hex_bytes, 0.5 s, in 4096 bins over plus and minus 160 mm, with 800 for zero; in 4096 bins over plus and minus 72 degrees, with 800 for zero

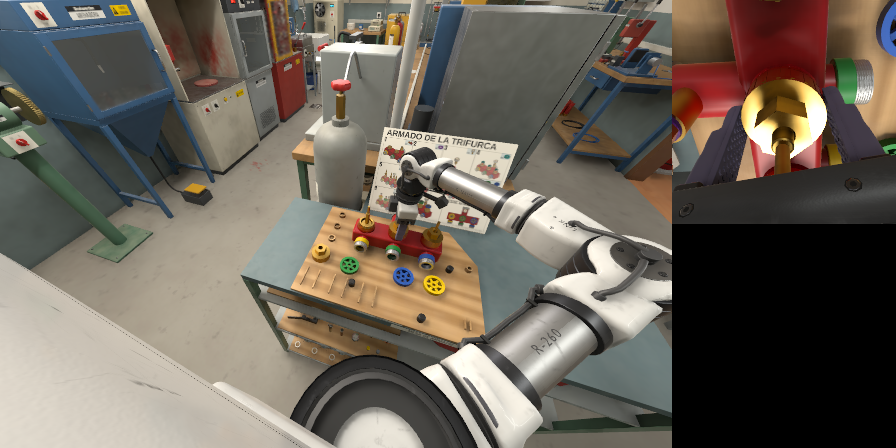R 193 506 467, 0 100 0, -15 0 -99, 58. Base. Camera 598, 0 72 69, 100 0 0

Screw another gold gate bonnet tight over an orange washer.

8048048058097F9B5A56C800800800
